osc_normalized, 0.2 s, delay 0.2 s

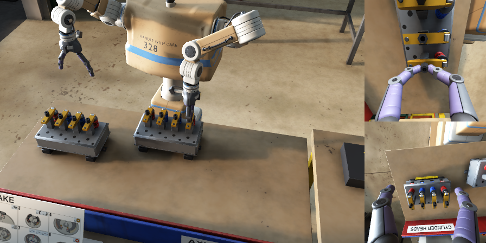R 324 -306 299, 0 0 -100, 0 100 0, 126, tips 0 -74 146, 0 74 147. L 313 192 179, 0 0 -100, -99 -12 0, 9, tips 0 12 144, 0 -14 146. Base. Camera 1322 510 1142, -69 -24 -68, -34 94 1

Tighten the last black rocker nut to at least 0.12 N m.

[-0.002, -0.002, 0.000, 0.000, 0.000, 0.000, -1.00, 0.000, 0.000, 0.000, 0.000, 0.000, 0.000, -0.001, -0.003, 0.000, -0.003, 0.002, 0.575, 0.71, 0.000, 0.007, 0.002, 0.000, -0.011, 0.002, 0.000, 0.000, 0.000]
